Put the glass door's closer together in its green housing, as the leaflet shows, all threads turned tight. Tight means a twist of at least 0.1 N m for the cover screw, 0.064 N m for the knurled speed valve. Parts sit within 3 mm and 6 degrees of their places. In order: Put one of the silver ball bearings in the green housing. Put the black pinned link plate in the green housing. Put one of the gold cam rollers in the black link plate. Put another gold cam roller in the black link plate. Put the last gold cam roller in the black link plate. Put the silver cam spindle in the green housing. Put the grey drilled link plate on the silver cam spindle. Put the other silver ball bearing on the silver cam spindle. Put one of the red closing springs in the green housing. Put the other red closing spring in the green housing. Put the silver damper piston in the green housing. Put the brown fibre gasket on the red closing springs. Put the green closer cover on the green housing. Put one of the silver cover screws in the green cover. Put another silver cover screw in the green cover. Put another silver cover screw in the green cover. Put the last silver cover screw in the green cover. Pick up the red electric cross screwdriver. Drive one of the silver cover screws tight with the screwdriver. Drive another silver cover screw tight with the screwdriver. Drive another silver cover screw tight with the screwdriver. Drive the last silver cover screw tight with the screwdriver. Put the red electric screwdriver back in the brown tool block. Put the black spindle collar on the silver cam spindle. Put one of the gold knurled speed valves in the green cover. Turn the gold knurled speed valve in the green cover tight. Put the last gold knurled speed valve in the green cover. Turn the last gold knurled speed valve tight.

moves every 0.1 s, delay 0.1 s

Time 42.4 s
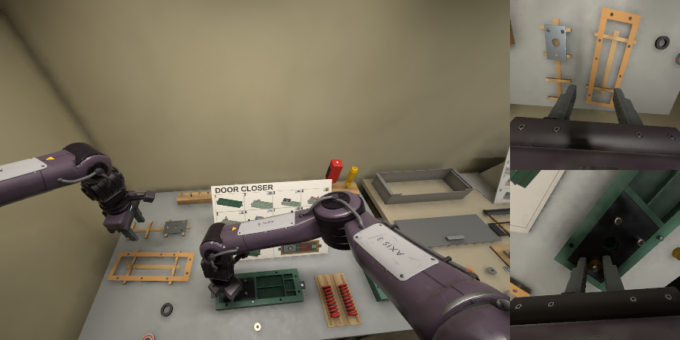C545 R477687301500600500576500435027e543585303 L407645333500600500507500400053e381545271 E495544

hold
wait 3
E502508
E509529
E516552
E519561
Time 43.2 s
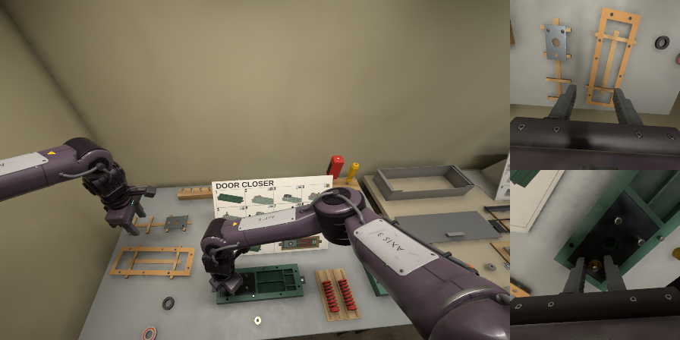C547 R477687302500600500575500434026e544584303 L409644335500600500506500400053e381544273 E496547

E515549
hold
hold
hold
hold
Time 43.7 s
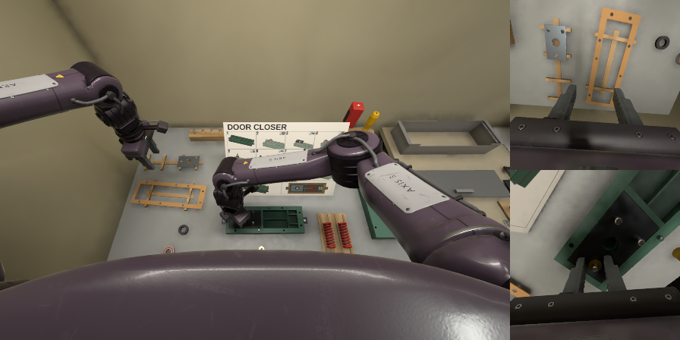C560 R482683307500600500570500429026e549580304 L416640345500600500499500400053e385540285 E500560

hold
hold
R503487499 L512503491500500500481
R507476500 L525508482
R518476504 L535511475
R531481508 L541513471
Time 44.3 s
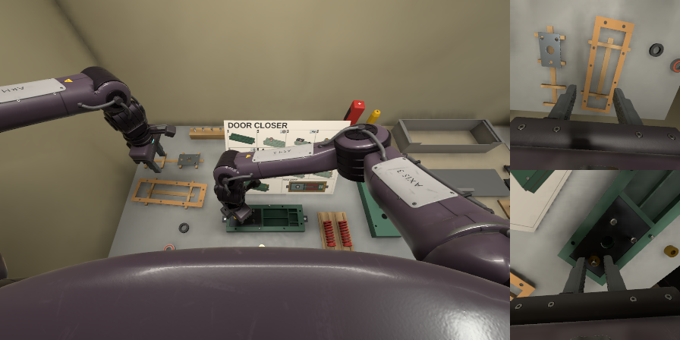C560 R485676307500600500570500429026e552578305 L423643340500600500499500400049e385541285 E500560

R541486512 L544514469e509506511
R547490514 L544515469e511506513
R549493513e542485499 L543515469e514510515
R549492513 L543515468e516513517
R548492514 L543514469e522513520
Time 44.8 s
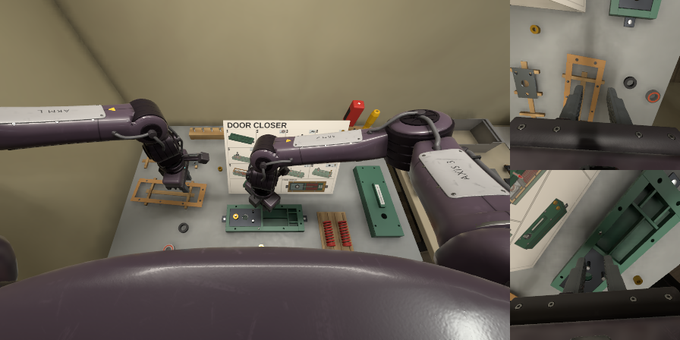C560 R508670314500600500570500429026e572570306 L446652323499600500499500400034e389545291 E500560

R549492514 L543515469e524514521
R549492514 L543515469e528517521
R549492514 L543515469e533518521
R549492514 L543515469e536519520
R548492514 L542515469e538521517
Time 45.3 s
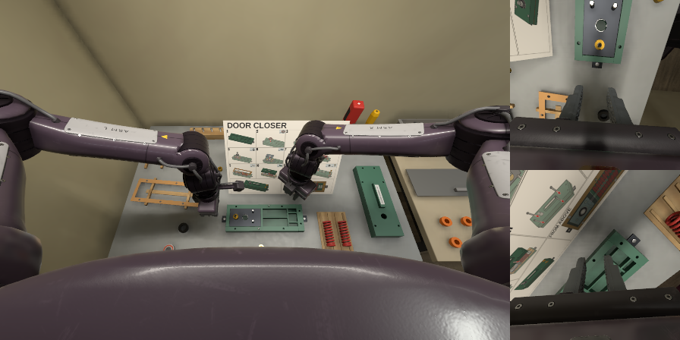C560 R535666323500600500570500429026e594562300 L469661306499600500499500400034e403554302 E500560

R548492513 L542514469e541523514
R548492514 L542515469e543523511
R548492514 L542515469e546524507
R547491514 L541515470e545524503
R547492513 L537517472e542523499
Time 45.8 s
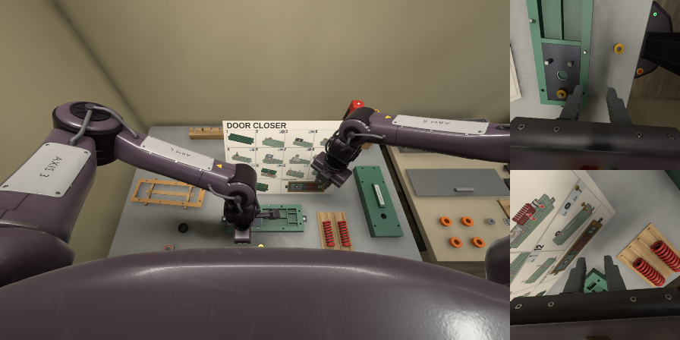C560 R561662331500600500570500429026e608555289 L493669289499600500499500400034e427567309 E500560

R547492514 L532520476e537521495
R547492514 L519523485e523518493
R547492514 L507524492e511514494
R546493514 L501516498
R545495514
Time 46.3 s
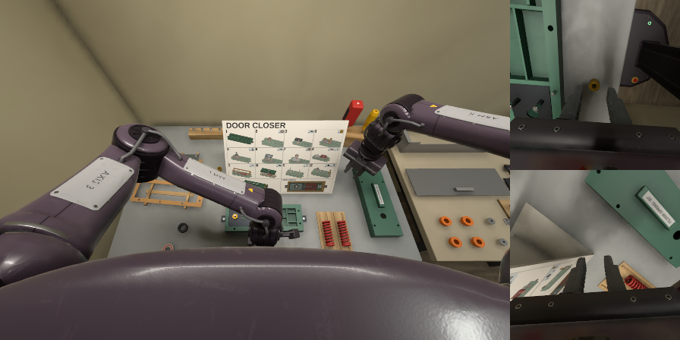C560 R588658339500600500570500429026e615551281 L504681281499600500499500400034e443578307 E500560

R538496512
R530497508501500500500 L499499499
R516497503
R504498500
hold
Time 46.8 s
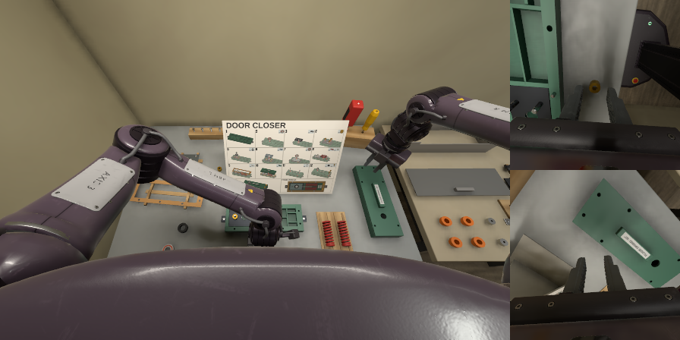C560 R604656344499600500570501429026e616550279 L504682281499600500499500400034e443579306 E500560

hold
hold
hold
R498499498
hold
R498499499
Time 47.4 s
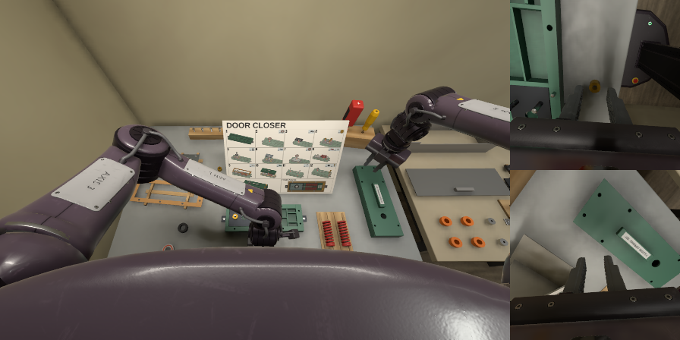C560 R604657344500600500570501429026e617550279 L504682281499600500499500400034e443579306 E500560

R498499499
hold
hold
L498508499500499499500
L497516500
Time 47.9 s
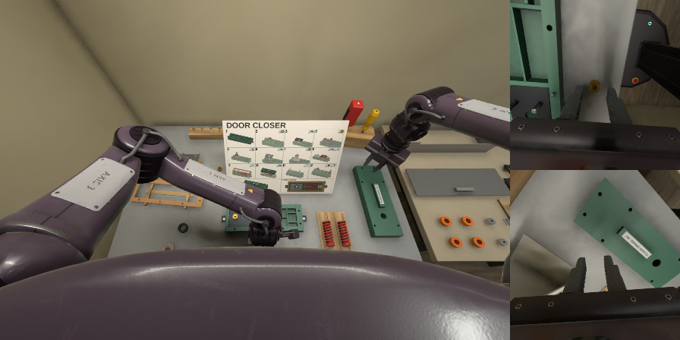C560 R604657344500600500570501429026e617551279 L504682281499600500499500400034e443579306 E500560

L497516499
L498512499
L499506499
hold
hold
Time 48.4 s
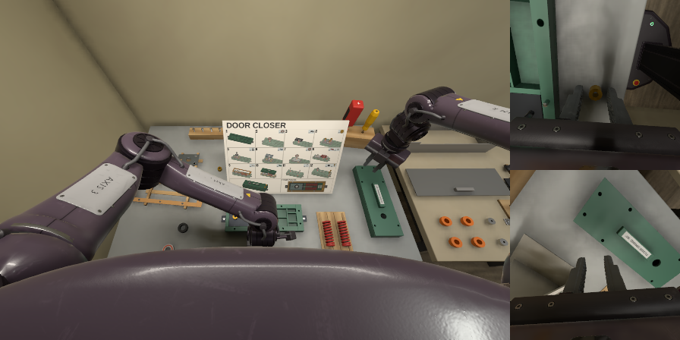C560 R604657344500600500570501429026e617551279 L504689281500600500500500400034e443582304 E500560

L499500499501500500466
hold
L499499499500500500500
L499499499
hold
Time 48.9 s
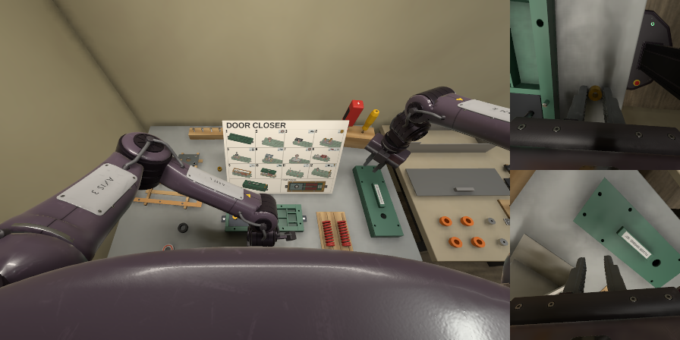C560 R604657344500600500570501429026e617551279 L504689281500600500500500400017e443582304 E500560

hold
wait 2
L499487499
L498474499
L492469499e492483508
L484471499e485481508
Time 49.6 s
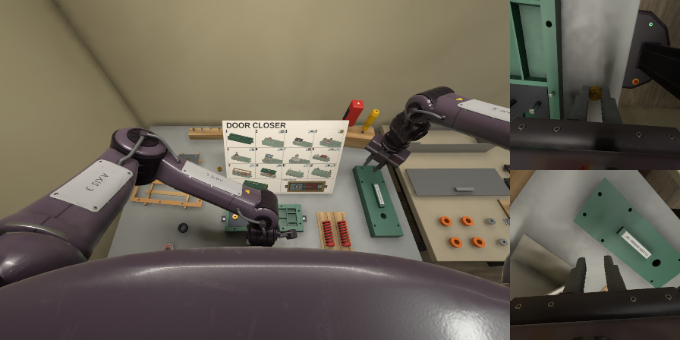C560 R604657344500600500570501429026e616550279 L503681281500600500500500400017e441580306 E500560

L470477500e472483505
L457484499e460483502
L451487499e454482498
L452487499500501500500e453482493
L459489499e459483491
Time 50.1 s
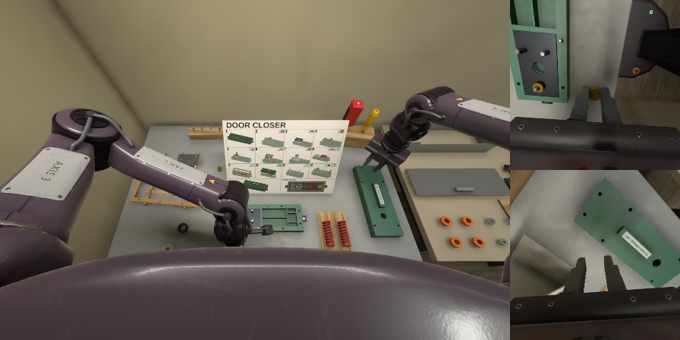C560 R604656344500600500570501429026e617550279 L483670281500600501500501400017e424569308 E500560

L470491499e470485492
L484495499
hold
L499500500
hold
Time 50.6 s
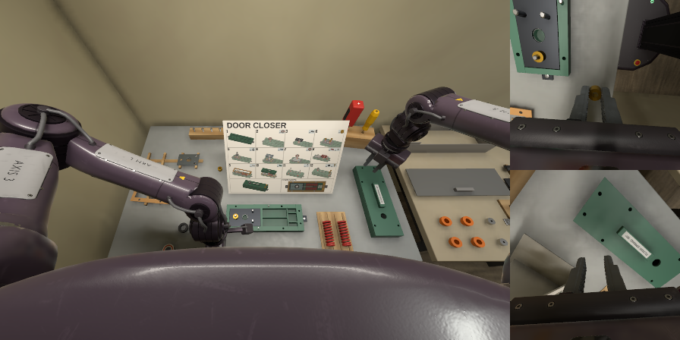C560 R604657344499600500570501429026e617551280 L473668282500600500499500400017e411564304 E500560

hold
B505494500
B514484500
B524473500
L504500503 B531464500
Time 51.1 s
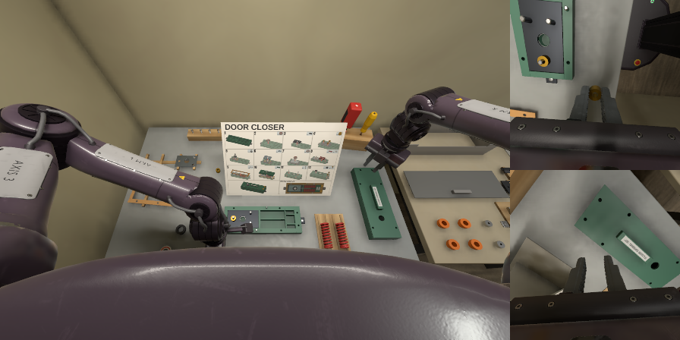C560 R605656345500600501570501429026e618551281 L474668283501600501499501400017e412564305 E500560

B536458500
B538455500
B536457500
B532462500
B526470500
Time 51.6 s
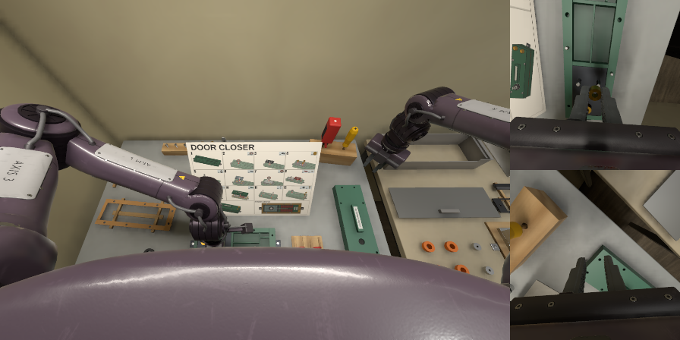C560 R603657343499600500570501429026e613550276 L472668281500600500499500400017e407564301 E500560

B518479500
B509490500
hold
hold
hold
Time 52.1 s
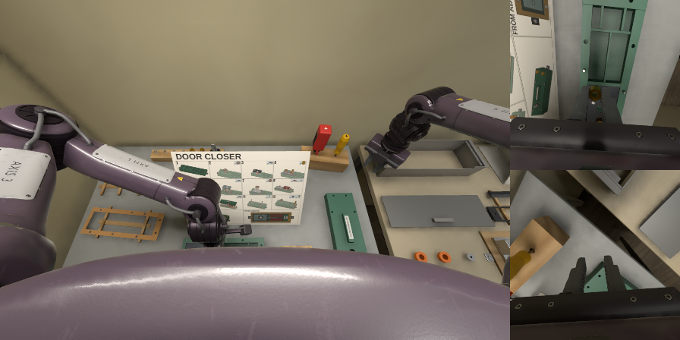C560 R603656343500600500570501429026e617550278 L472668281500600500499500400017e409564303 E500560

hold
hold
hold
hold
hold
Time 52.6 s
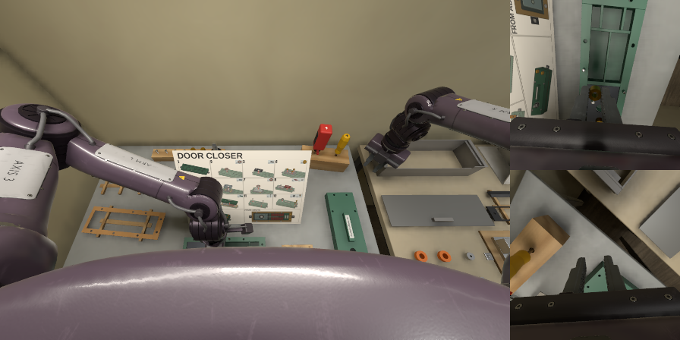C560 R604657344499600500570501429026e616551279 L473668282500600500499500400017e410564304 E500560

hold
L489502498
L480505499
L476507499
L476508498e474501483
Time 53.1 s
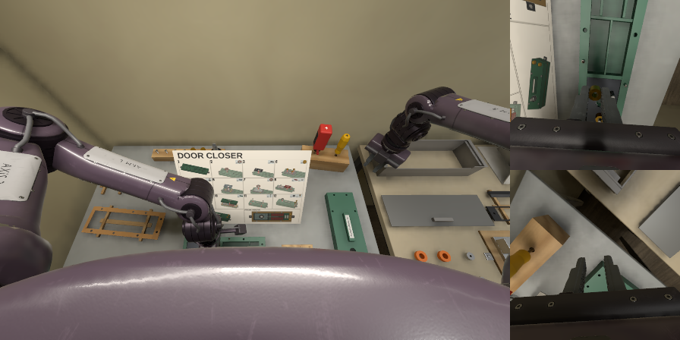C560 R604657344499600501570501429026e617551279 L467669282500600500499500400017e406563302 E500560

L483510498e479508483
L492512498
L497508499
hold
hold
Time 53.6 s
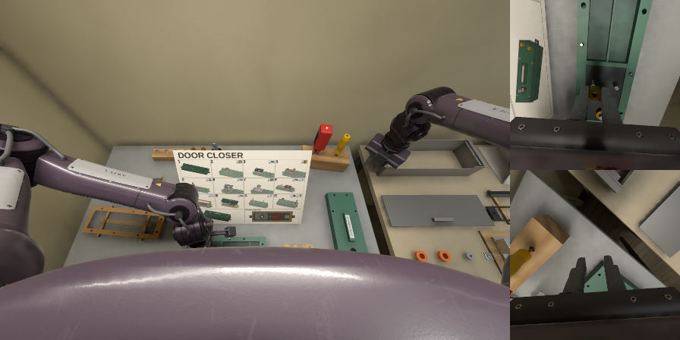C560 R604656344500600501570501429026e617551280 L462674281500600500499500400017e398566296 E500560

L499500499
hold
L499504500
L500507501
L500507500
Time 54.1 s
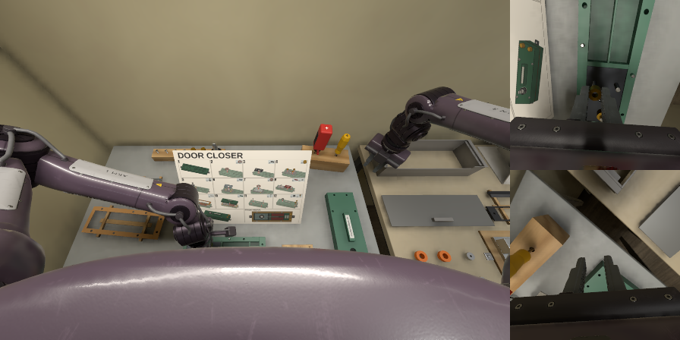C560 R604657344500600500570501429026e617551280 L462675282500600500499500400017e398566296 E500560

L499505499
L499504499
L499503499
hold
hold
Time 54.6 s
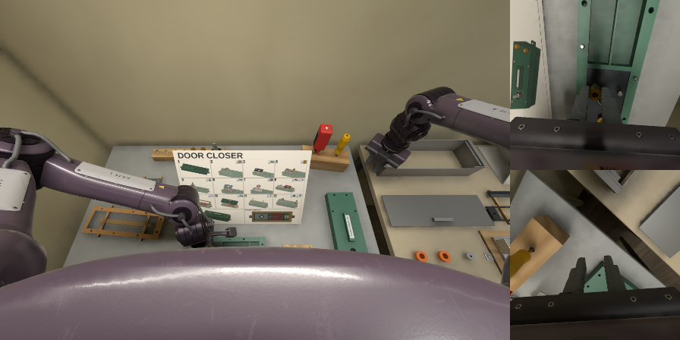C560 R604657344500600500570501429026e617551279 L462678282500600500499500400017e399568296 E500560

hold
L500506500
L499512500e499510495
L500511499e497511493
L500507499e496508494
Le498503498
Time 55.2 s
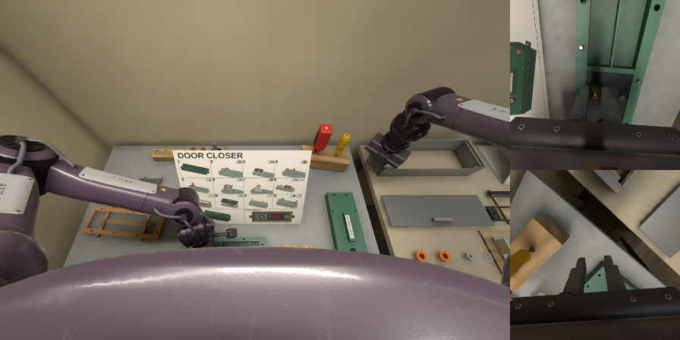C560 R604657344500600500570501429026e617551280 L462682282500600500499500400017e399571294 E500560

L499501499
hold
hold
L499500499500500500510
L500500499500500499509
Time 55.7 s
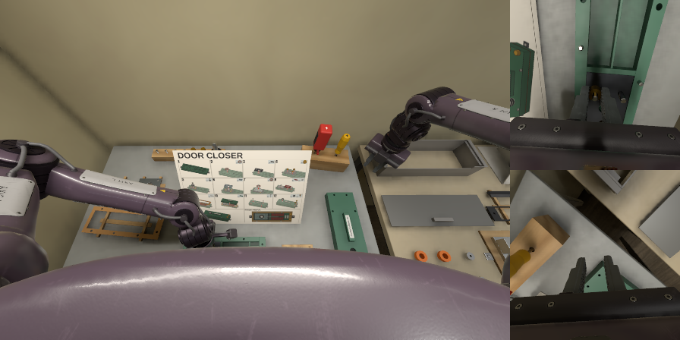C560 R604657344500600500570501429026e617551280 L461683282500600500499500400017e398572293 E500560

hold
hold
hold
L499500499
hold
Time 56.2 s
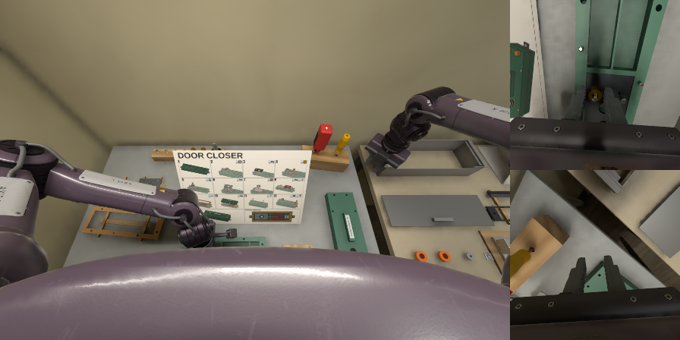C560 R604657344500600500570501429026e617551280 L462683282501600500499500400026e398572293 E500560

hold
hold
L499500499
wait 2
L499491499
L499482500
L495475504
L489473509500500499508
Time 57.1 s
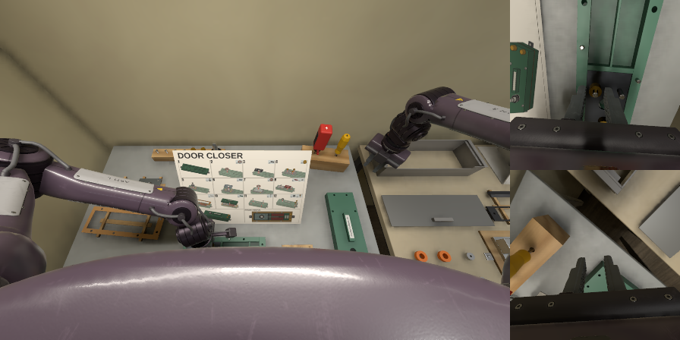C560 R604657344500600500570501429026e617551279 L462679282501600500499500400026e396570293 E500560

L477478517500500497500
L466485523500500496500
L459489523500500496500e468475467
L455491522500500496500e471477464
L455491523500499495500
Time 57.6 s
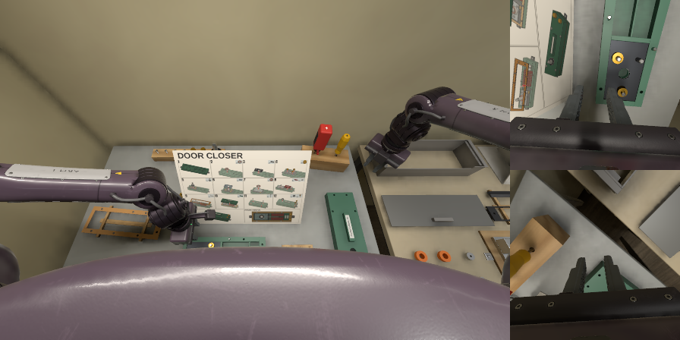C560 R604657344500600500570501429026e617551279 L448668292506600500499500400034e381558281 E500560

L457491526500499495500
L461496531500500496500
L468503536500500496500
L480510542500500496500
L492516546500500496500e516505533
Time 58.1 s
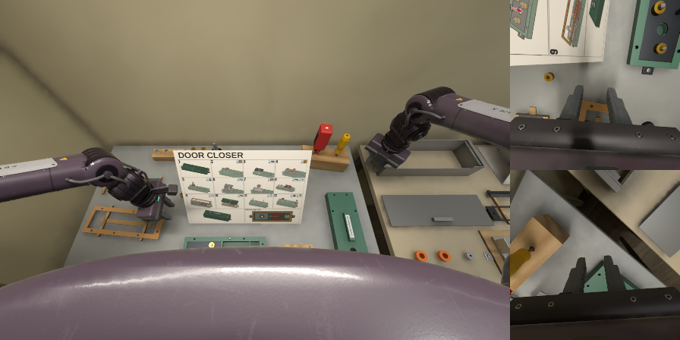C560 R604656344500600501570501429026e617551280 L426666309515599500500500400034e373552268 E500560

L503520545501500496500
L509522540
L508524524500500499500
L504522510
L501513501
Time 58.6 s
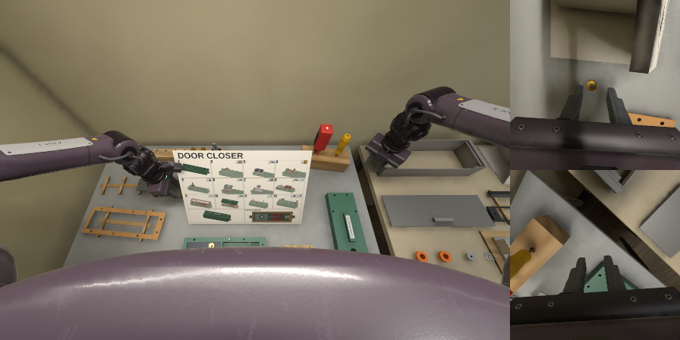C560 R604656344500600500570501429026e617550279 L427677330521598499499499400034e384557283 E500560

hold
hold
L499500499
hold
L500501499
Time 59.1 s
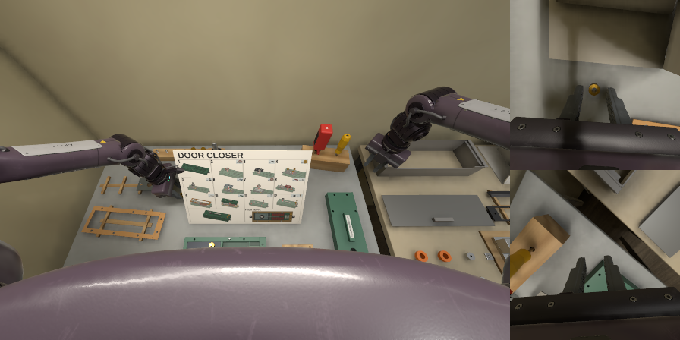C560 R604656344500600501570501429026e617550279 L427681332521598500499500400034e385560285 E500560

L500508499
L500515499
L499515499
L500512499
L500506499501500500500
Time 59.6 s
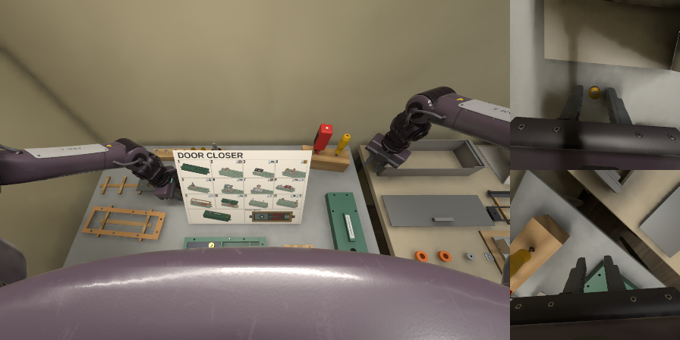C560 R604656344500600500570501429026e617550279 L427686332521598500499500400034e387563287 E500560

hold
hold
L499499499500500500466
hold
hold
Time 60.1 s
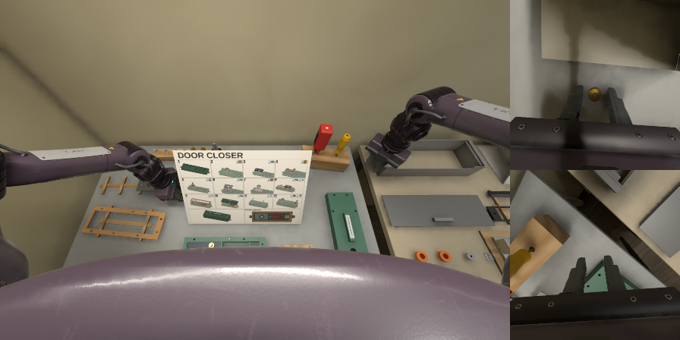C560 R604656344500600501570501429026e617550279 L427688332521598500499500400034e388564287 E500560

hold
hold
hold
hold
hold
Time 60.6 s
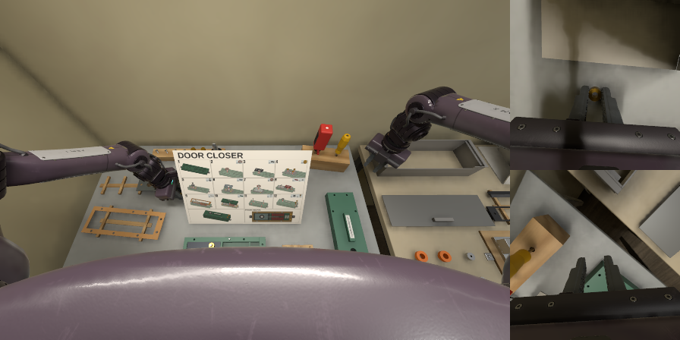C560 R604656344500600500570501429026e617550279 L427688332521598500499500400018e388564287 E500560

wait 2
L500486499
L499473496
L495470486500503500500e486481488
L491474473500507500500e484480484
L490482459500512500500e482484477
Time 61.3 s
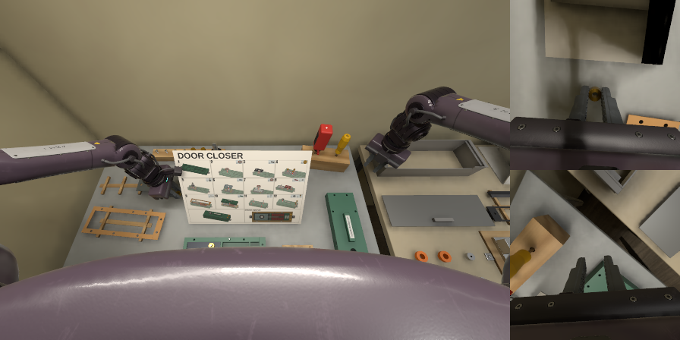C560 R604656344500600500570501429026e617550279 L426678328520598500496501400018e383558283 E500560

L492490450500516500500e482493471
L497494448499518500500e485500471
L504494451499519500500e490500478
L512494456500519500500
L519494461500519500500e496502490
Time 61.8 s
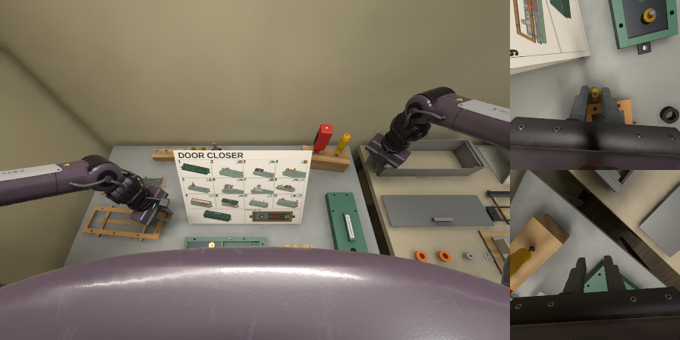C560 R604656344500600501570501429026e618551280 L425673302519598493465500407018e374554268 E500560

L525493464500519500500
L531493467500518500500
L535493470500518500500
L538494473499519500500
L541494475499519500500
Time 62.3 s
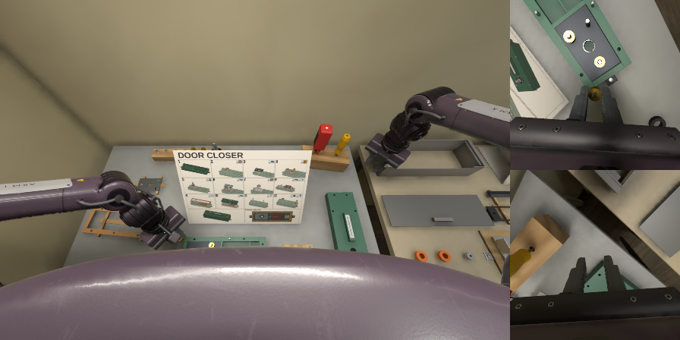C560 R604656344500600500570501429026e617551280 L441669284515598487434501425018e374556268 E500560

L543494477500518499500
L539498479500516499500
L533504483500514500500e530515535
L521513488500509500500e525514525
L509519495500504500500
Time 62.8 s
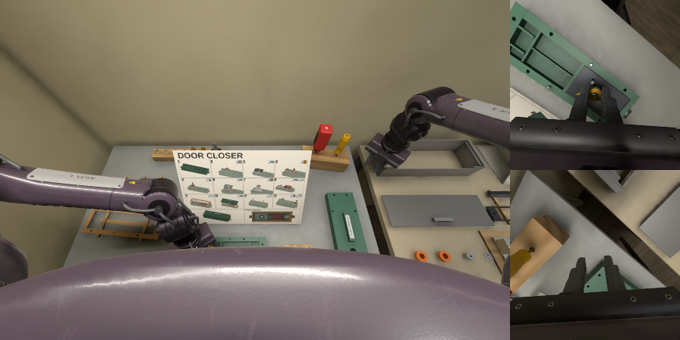C560 R604657344500600500570501429026e617551280 L461669273511598482414500449018e387564286 E500560

L502514498
hold
hold
hold
L498503499
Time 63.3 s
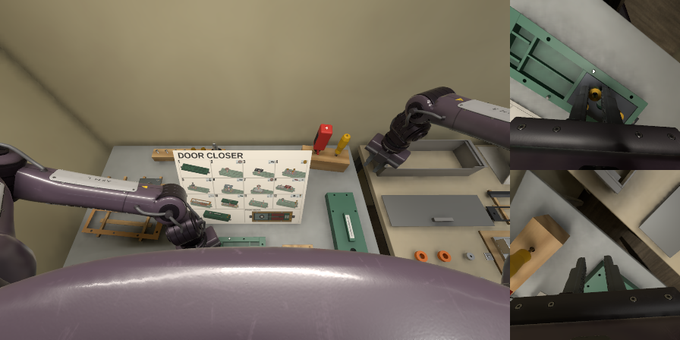C560 R604657344500600501570501429026e617551280 L463674272510598482413500451018e391568289 E500560

L497506498
L497506498
L498505499
L499504499
L500503499
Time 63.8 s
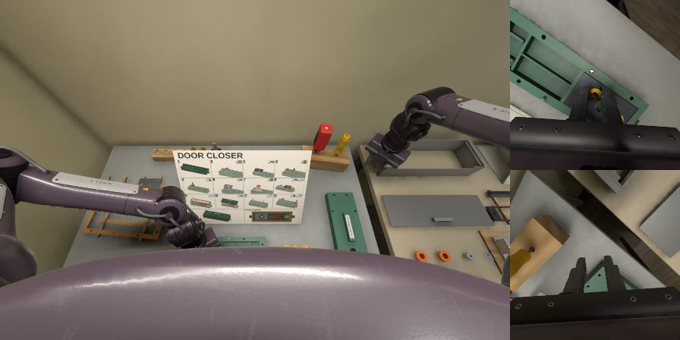C560 R604657344500600500570501429026e617551280 L462677272510598482413500451018e391569288 E500560

L499502499
hold
hold
L499506499
L499512499
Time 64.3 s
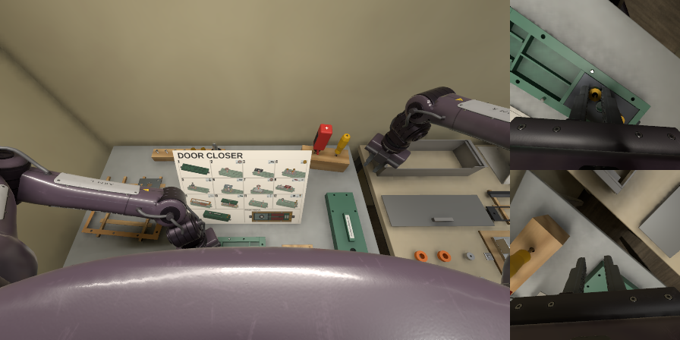C560 R604657344500600500570501429026e617551280 L462678272510598482413500451018e391569288 E500560

L499511499
L499507499
hold
L499501499
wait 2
L499500499501500500510
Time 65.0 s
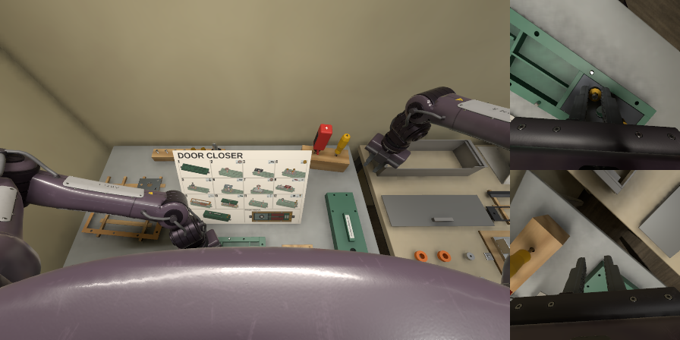C560 R604657344500600500570501429026e617551280 L462682272510598482413500451018e392572289 E500560

L499500499501500500508
L499500499500500500500
hold
hold
hold
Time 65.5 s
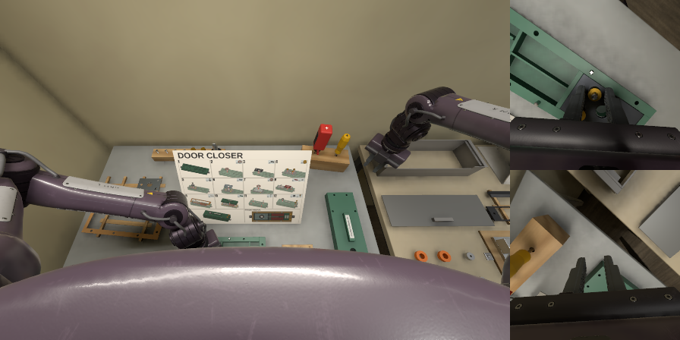C560 R604657344500600500570501429026e617551280 L461682272510598482413500451026e392572288 E500560

hold
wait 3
L500492499
L499483500
L499473504500497500500
L499465510500493500512e491480499
